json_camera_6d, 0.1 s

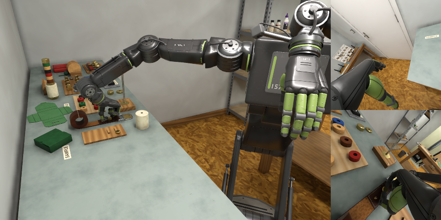R -253 44 1084, -1 89 46, 61 -36 70, 6, tips 21 32 106, 19 61 108, 6 45 63, -10 42 56, -22 42 51. L 266 19 523, -1 89 45, 32 -43 85, 96, tips 15 12 123, 21 -106 124, 4 -106 125, -13 -107 122, -28 -104 102. Base. Camera 1400, 1 -89 -45
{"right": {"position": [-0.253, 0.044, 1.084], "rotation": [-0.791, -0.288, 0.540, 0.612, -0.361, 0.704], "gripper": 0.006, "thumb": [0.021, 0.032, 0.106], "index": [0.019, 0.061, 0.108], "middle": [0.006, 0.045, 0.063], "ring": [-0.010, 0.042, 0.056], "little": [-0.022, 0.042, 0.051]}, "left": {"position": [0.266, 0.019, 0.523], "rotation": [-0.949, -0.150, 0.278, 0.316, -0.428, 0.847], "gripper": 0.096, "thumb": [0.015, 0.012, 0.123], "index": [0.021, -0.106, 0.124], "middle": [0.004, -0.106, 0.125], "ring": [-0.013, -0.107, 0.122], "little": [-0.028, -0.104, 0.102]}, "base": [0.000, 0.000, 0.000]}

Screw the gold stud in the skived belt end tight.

{"right": {"position": [-0.253, 0.046, 1.085], "rotation": [-0.792, -0.285, 0.540, 0.610, -0.363, 0.704], "gripper": 0.000, "thumb": [0.020, 0.032, 0.106], "index": [0.018, 0.061, 0.108], "middle": [0.006, 0.045, 0.063], "ring": [-0.010, 0.041, 0.056], "little": [-0.021, 0.041, 0.051]}, "left": {"position": [0.266, 0.019, 0.523], "rotation": [-0.949, -0.151, 0.277, 0.316, -0.428, 0.847], "gripper": 0.096, "thumb": [0.015, 0.012, 0.123], "index": [0.021, -0.106, 0.124], "middle": [0.004, -0.106, 0.125], "ring": [-0.013, -0.107, 0.122], "little": [-0.028, -0.104, 0.102]}, "base": [0.000, 0.000, 0.000]}
